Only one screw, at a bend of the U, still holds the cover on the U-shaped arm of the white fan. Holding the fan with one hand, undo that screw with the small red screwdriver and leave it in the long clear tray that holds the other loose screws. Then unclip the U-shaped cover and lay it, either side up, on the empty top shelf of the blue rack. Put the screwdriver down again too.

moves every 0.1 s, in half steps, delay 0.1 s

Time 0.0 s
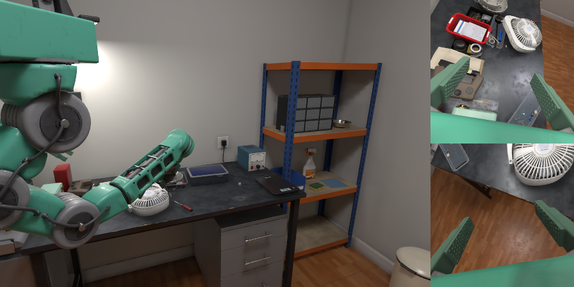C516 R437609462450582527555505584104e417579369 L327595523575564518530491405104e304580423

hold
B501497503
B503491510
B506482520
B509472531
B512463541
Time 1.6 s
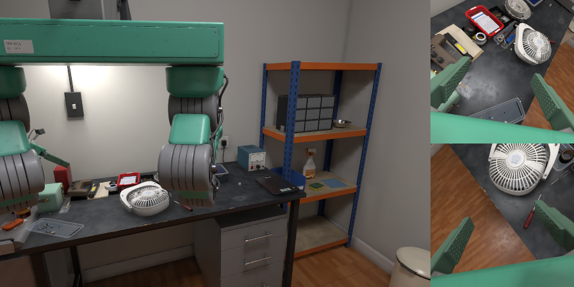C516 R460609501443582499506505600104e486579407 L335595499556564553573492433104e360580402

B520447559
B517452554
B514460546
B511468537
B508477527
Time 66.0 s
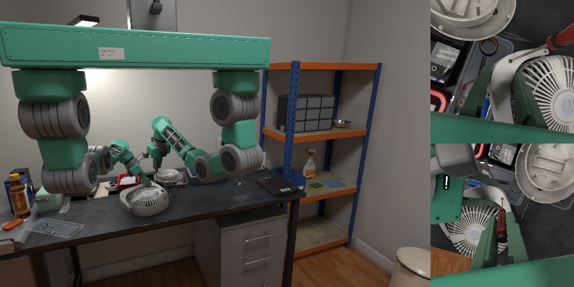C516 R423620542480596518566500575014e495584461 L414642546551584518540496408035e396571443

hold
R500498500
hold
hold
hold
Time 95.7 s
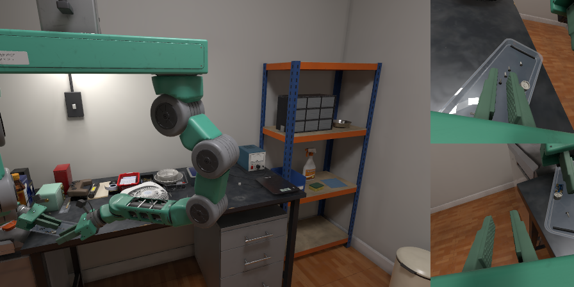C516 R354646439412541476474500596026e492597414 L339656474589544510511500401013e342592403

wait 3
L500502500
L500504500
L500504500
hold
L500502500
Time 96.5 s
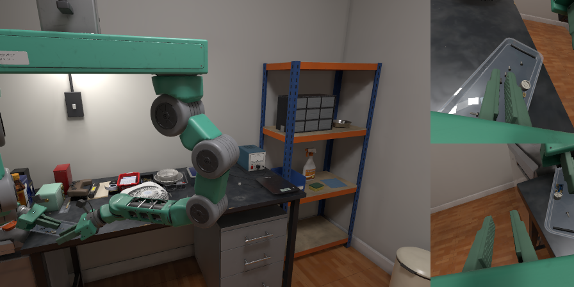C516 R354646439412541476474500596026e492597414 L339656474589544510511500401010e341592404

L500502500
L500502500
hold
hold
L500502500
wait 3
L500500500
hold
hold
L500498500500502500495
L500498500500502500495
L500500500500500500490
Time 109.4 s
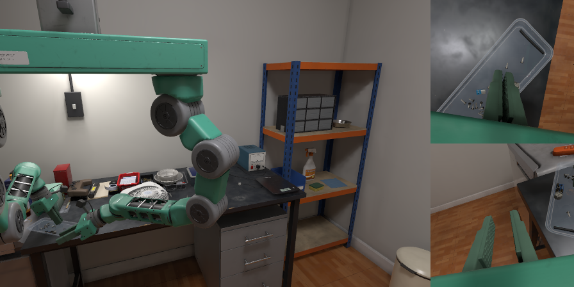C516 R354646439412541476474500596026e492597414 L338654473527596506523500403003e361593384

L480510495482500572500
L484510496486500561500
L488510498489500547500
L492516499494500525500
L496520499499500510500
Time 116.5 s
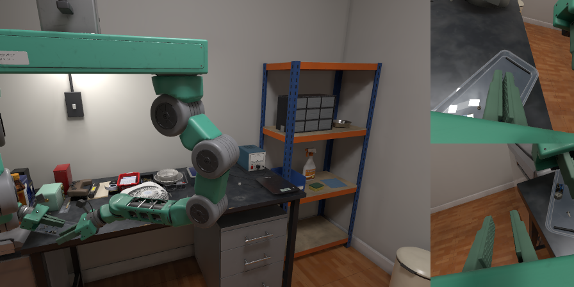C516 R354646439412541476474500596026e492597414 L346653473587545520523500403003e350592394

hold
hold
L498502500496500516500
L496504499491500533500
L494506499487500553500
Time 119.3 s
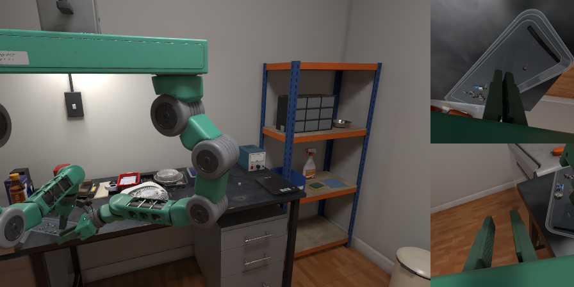C516 R354646439412541476474500596026e492597414 L338660471473596494523500403007e362593381

hold
hold
hold
hold
hold
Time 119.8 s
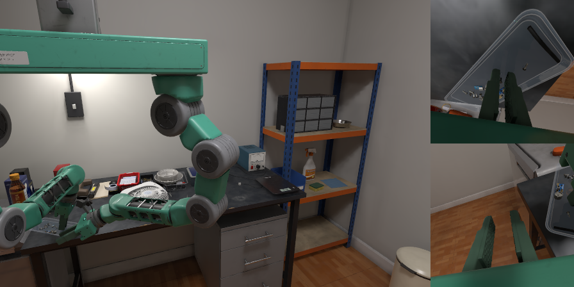C516 R354646439412541476474500596026e492597414 L338660471473596494523500403010e362593381

hold
L500494500
L500486500
L500478500501500496500
L504476499501500490500
L510482497504502470500
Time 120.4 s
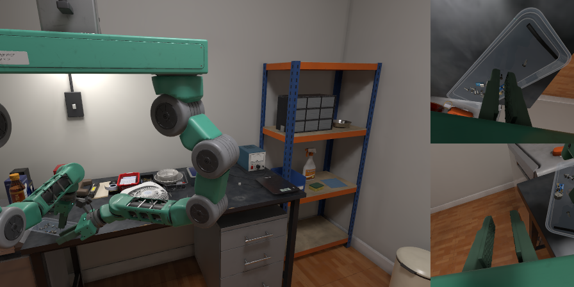C516 R354646439412541476474500596026e492597414 L338657472474596494523500403010e362593381

L519490495509502451500
L523494493513502433500
L527492492515504423500
L529490494516504417500
L529488494515504419500
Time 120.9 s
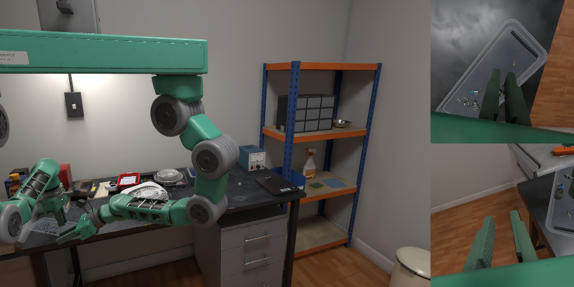C516 R354646439412541476474500596026e492597414 L343654470519598502520498402010e362591379

L527490492518504418500
L525490491518504418500
L521492493514502425500
L517492496513502437500
L511504495508502459500
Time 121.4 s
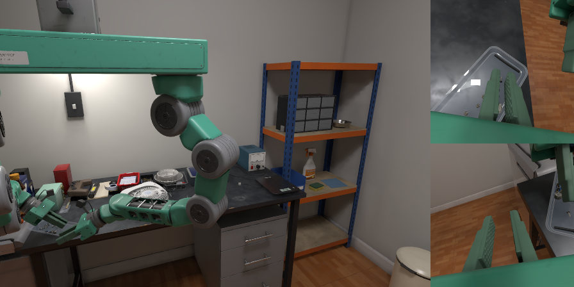C516 R354646439412541476474500596026e492596414 L349652468578561512516499401010e357589388

L506516497505500478500
L504522499
L502520500
L500512500
Le505524497
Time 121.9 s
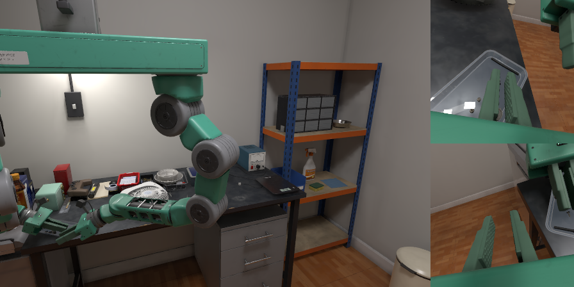C516 R354646439412541476474500596026e492596414 L351655467589544514516501401010e352591392

L500502500
Le503522496
hold
hold
hold
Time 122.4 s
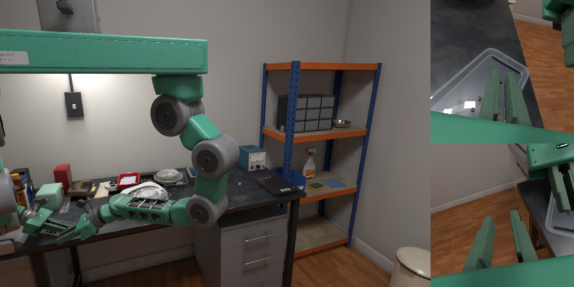C516 R354646439412541476474500596026e492597414 L351656467588544514516500401010e352593392

L502502500
Le500510500
L502504500
hold
hold
hold
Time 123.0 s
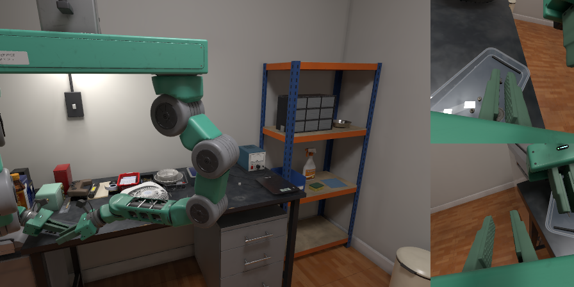C516 R354646439412541476474500596026e492597414 L351656467588544514516500401010e353593392

L500500500500500500490
hold
hold
hold
hold
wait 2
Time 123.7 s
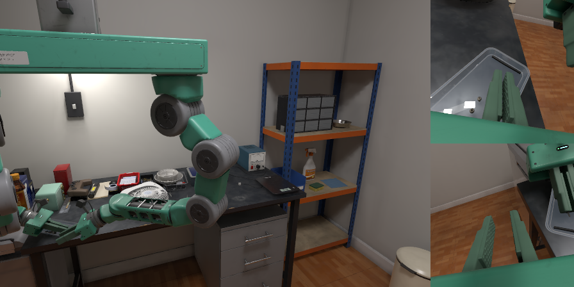C516 R354646439412541476474500596026e492597414 L351656467588544514516500401004e353593392

hold
hold
hold
hold
hold
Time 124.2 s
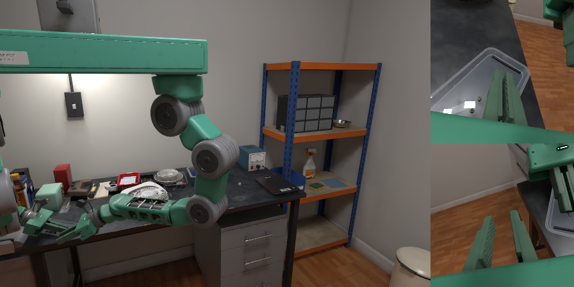C516 R354646439412541476474500596026e492597414 L351656467588544514516500401003e353593392

L500498500
L500496500
L500490500
L500486500
L500482500
L498480500
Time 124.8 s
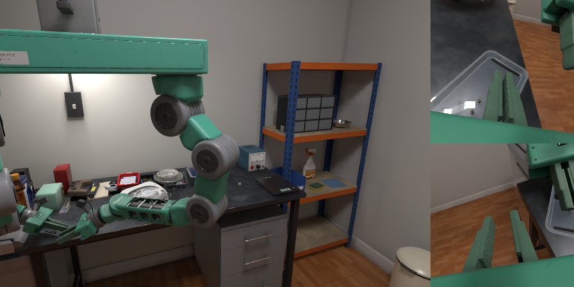C516 R354646439412541476474500596026e492597414 L351654467588545514516500401003e353593391

L500486500
hold
hold
hold
hold
L498502500498500516500
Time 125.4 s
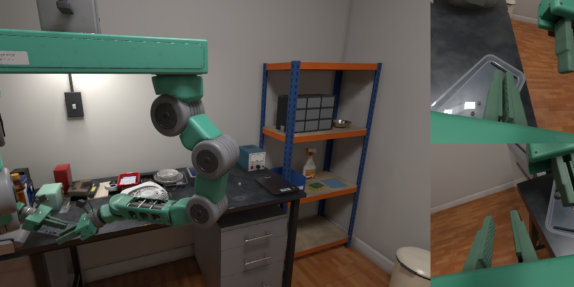C516 R354646439412541476474500596026e492597414 L351652467588544514516500401003e353592391

L498504502493502533500
L496504501491502553500
L494506501489500567500
L492506501490500575500
L490508501490500575500
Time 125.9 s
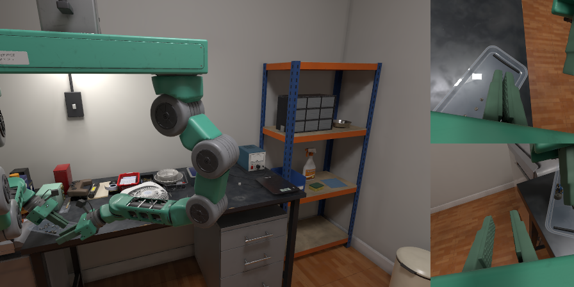C516 R354646439412541476474500596026e492597414 L350653468564577510515500401003e360592384

L488508500488500575500
L486508500487500577500
L486508500487500577500
L486508500490500575500
L486508500491500563500
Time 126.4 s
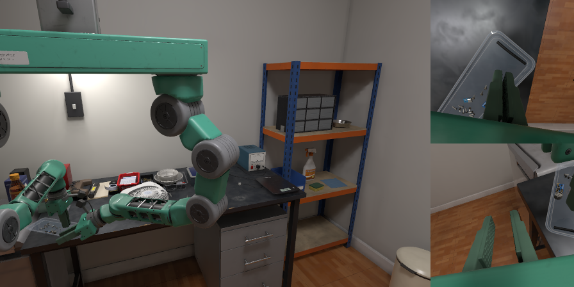C516 R354646439412541476474500596026e492597414 L347655468502600500515499401003e363592375

L488508500493500548500
L492516499496500528500
L496522499
L498520498
L500512500
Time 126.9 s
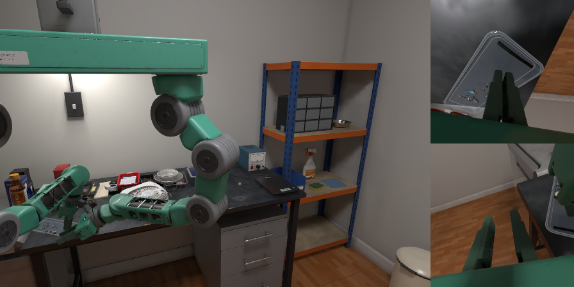C516 R354646439412541476474500596026e492596414 L345659468473596496515500401003e362593376

hold
hold
hold
L500502500500500500510
L500502500500500500504
hold
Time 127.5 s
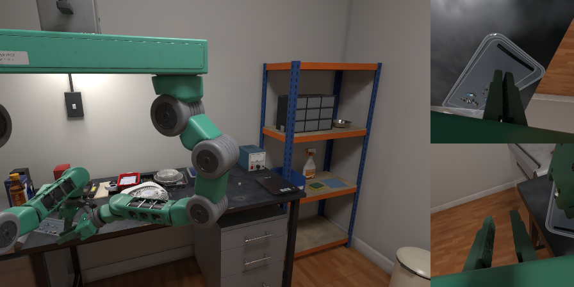C516 R354646439412541476474500596026e492596414 L345660468473596496515500401003e362593376

hold
hold
hold
hold
hold
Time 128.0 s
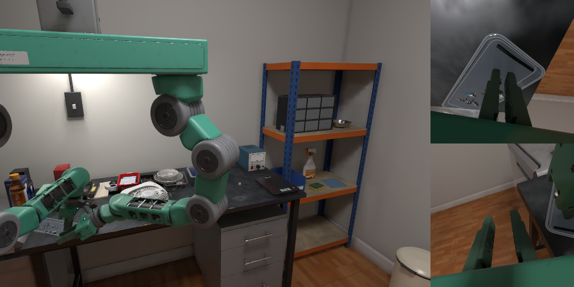C516 R354646439412541476474500596026e492597414 L345660468473596496515500401010e362593376

hold
hold
hold
L500492500
L500484500
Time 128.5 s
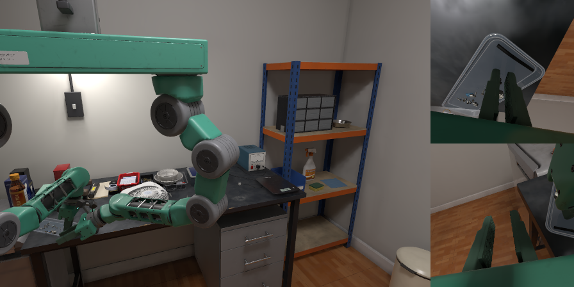C516 R354646439412541476474500596026e492597414 L345660468473596496515500401010e362593376

L500474500
R502498502 L500466500
R513482508500502498500 L500448502
R528460518501506496500 L503434510500498498500
R543444536501508494500 L509430536508498489500
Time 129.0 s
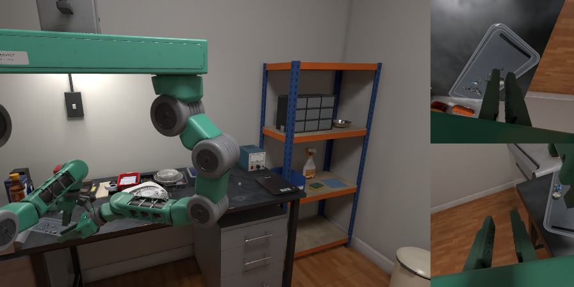C516 R356644440412541477474500597026e493596413 L345651468473596496515500401010e362592375

R549440557501510494500 L517436567515496478500
R542450587501512492500 L522442592520494471500
R532468607501512492500 L524450606525490467500
R524480620501512492500 L524462614529474464500
R521484624501512492500 L526472619534456460500
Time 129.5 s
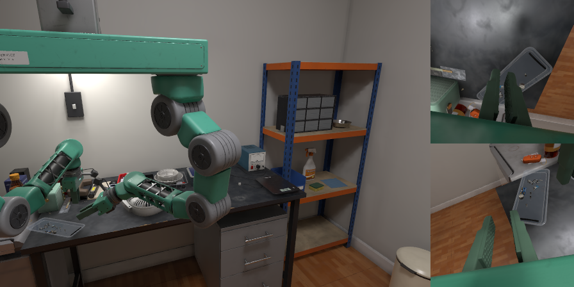C516 R366632459413547486484500599026e493592406 L350636488495599511523512403010e361589386

R521486626501512492500 L528484621532442458500
R519492624501512492500 L526492617530438456500
R513496623501512490500 L521496598524448461500
R506502618501512490500 L512500570517462468500
R501504597501512492500 L507500537508480483500
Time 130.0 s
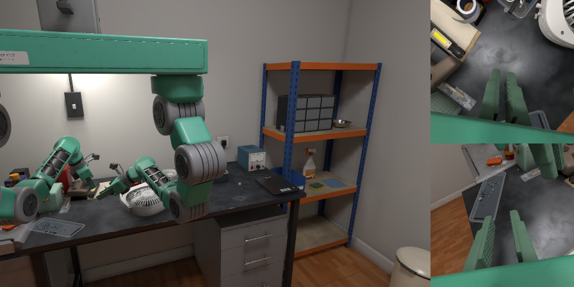C516 R371630491415553495494501600026e478595414 L357632516518591537568516429010e359588399

R500506571503510494500 L502502512
R503504537
hold
R500502500
Re498520502 L500502500e500522502
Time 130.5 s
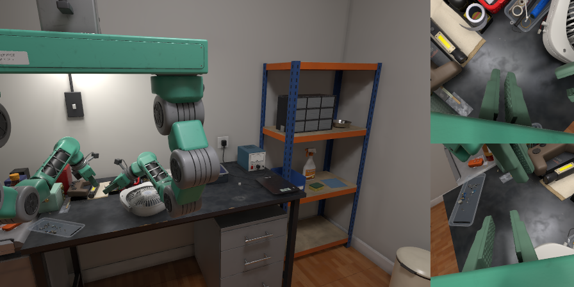C516 R371631504417556500499500600026e472595423 L357632519520589541573514433010e359588400

hold
L500500502500500498500
hold
hold
B500496500
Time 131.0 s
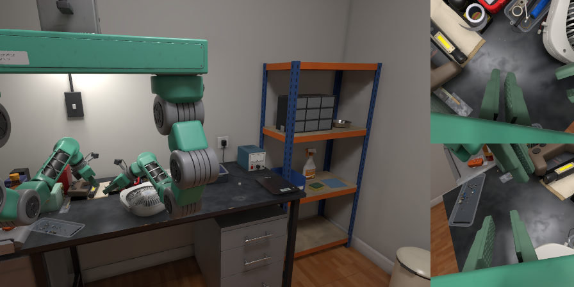C516 R371631504417556500500500600026e472597423 L357632519521589541573514433010e359591401

B500485500
L504500501 B500471500
B499457500
B499447500
B499441501
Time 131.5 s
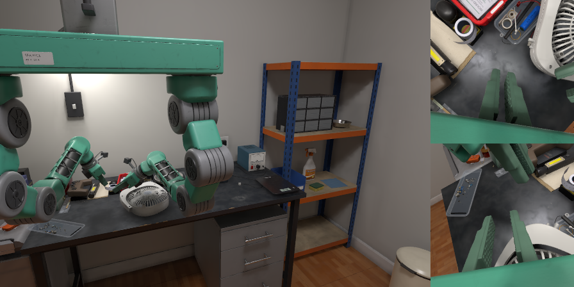C516 R384631508417556500500499600026e482597427 L369632523521589541573514433010e369591404

B500440501
B500444500
B500453500
B499466500
B499481500
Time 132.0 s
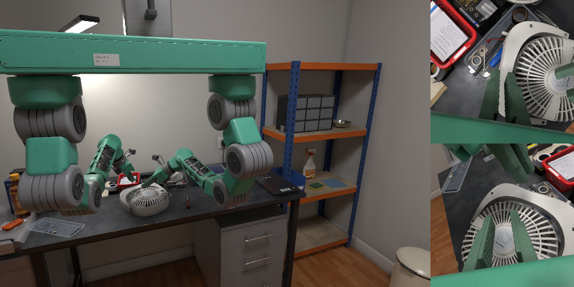C516 R412631519417556500499499600026e510597437 L398632534521589541573514433010e397591415

hold
hold
hold
hold
hold
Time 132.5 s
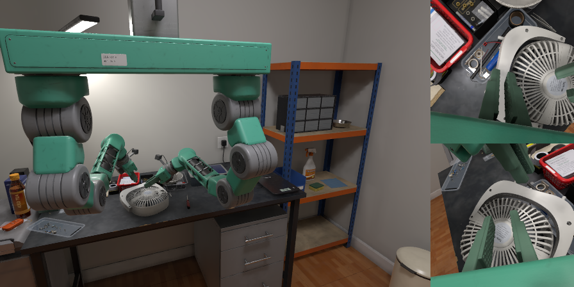C516 R413631519417556500499500600026e515597439 L399632534520589541573514433010e401591416

hold
hold
R504516503 L500508500500500500521
R508532503 L502518502
R510538503 L502524502500502500500
